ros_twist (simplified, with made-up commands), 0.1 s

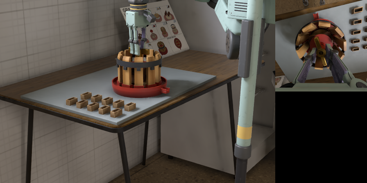R 615 128 177, 0 0 -100, 0 100 0, 26. Camera -679 1269 554, 72 -63 -30, -66 -75 -1

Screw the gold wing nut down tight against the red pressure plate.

twist: {linear: {x: 0.001, y: 0.002, z: -0.011}, angular: {x: 0.00, y: 0.00, z: -1.66}}
gripper: {position: 0.016}
